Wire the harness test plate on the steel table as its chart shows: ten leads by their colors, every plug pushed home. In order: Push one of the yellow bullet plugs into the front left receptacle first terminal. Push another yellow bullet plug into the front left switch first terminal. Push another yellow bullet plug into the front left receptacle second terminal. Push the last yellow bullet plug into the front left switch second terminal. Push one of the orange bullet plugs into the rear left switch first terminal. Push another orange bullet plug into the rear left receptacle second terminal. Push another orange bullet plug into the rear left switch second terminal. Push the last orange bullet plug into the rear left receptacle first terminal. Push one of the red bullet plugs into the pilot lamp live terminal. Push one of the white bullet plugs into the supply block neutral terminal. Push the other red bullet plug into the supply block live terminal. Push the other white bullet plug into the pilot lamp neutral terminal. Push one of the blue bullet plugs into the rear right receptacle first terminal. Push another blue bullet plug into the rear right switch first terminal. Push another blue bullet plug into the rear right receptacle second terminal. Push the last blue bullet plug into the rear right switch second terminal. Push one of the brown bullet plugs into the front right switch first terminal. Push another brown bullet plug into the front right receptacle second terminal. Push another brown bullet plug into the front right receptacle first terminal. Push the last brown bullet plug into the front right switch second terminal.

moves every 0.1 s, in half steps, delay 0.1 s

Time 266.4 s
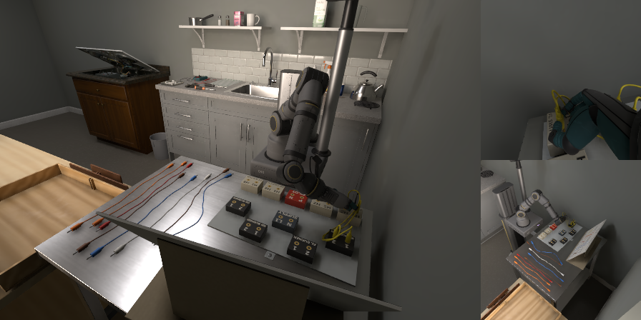C529 R585619393566561543554500416002t515528590i515547592m505538552e559542449

Rt500504499m500500501
Rt500505499
hold
Rt501508497i502491495
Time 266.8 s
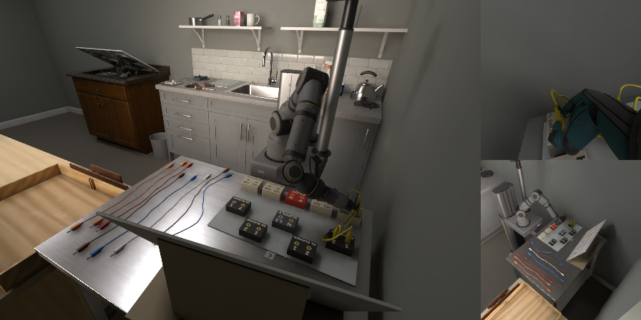C529 R585619393566561543554500416002t515528590i515547592m505537553e559542449

R500504500t501513494i503487492
R500506500t501516492i503484489
R500506500t502516492
R498508501499500498500t502517491i504483488
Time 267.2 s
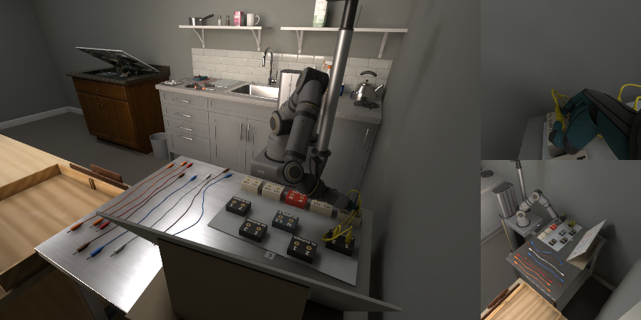C529 R585620393566561543554500416001t515529590i516547592m505538553e559542449

R498508501496500498500t502519489i504482486
R498508501495500496500
R497508500492500496500t502518490
R497506500492500496500i504482487m500500499
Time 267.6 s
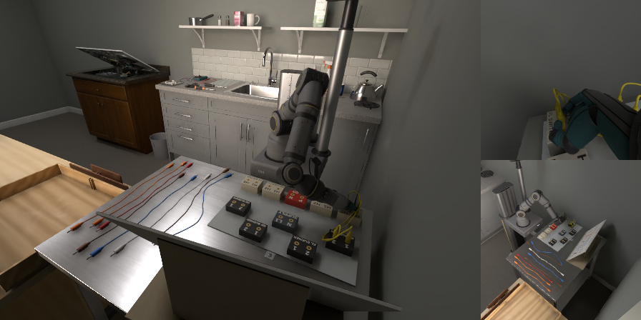C529 R585621393567561541554496416000t515530589i516546592m505538553e559543448

R497508500492500496500e504508492
R497510500494500495500
R497510500494500495500
R498510501494500495500
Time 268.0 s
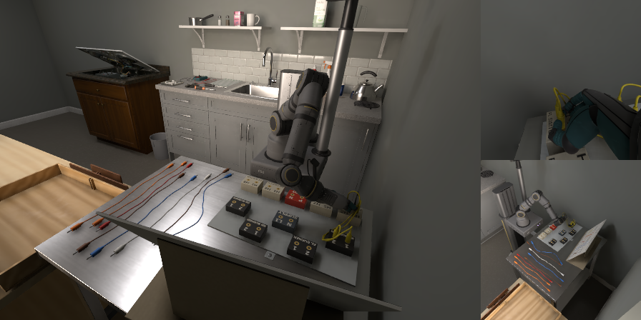C529 R585621393569561538554491416000t517530589i516547592m505538552e559543447

R498510501492500496500
R498512501492500496500
R497512500492500496500
R497514500494500495500
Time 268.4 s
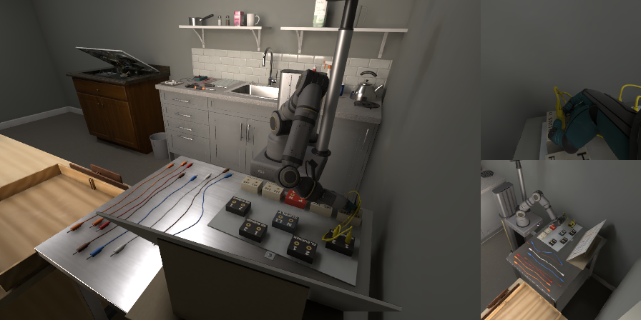C529 R585622393570561536554486417000t517530588i516547592m505538552e559544447

R497514500494500495500
R497514500494500495500
R497516500494500495500
hold
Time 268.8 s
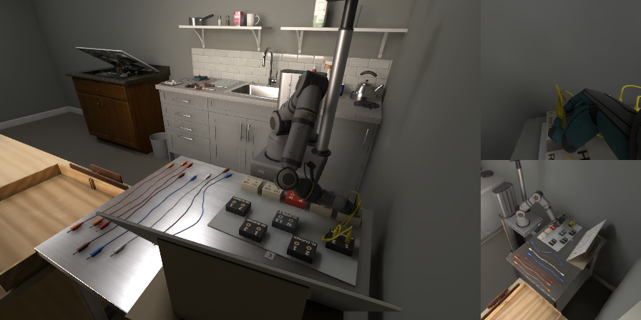C529 R586623394572561534554481418000t518534587i516542590m505537552e559545446

R490510493498502497500t499514493i503484488
R488508494t499515491i503485489
hold
Rt500516490i504484487
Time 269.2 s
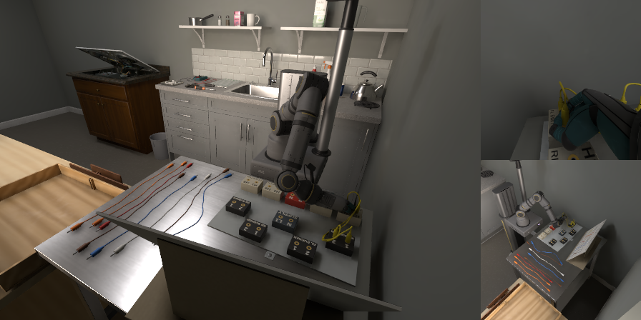C529 R586624394573560533554480418000t518535588i517541590m505537552e559545445

hold
Rt500517490
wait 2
R493502497t499516489i504483486
R497500500t500516489
R497498500t498510493i502490491m500500502
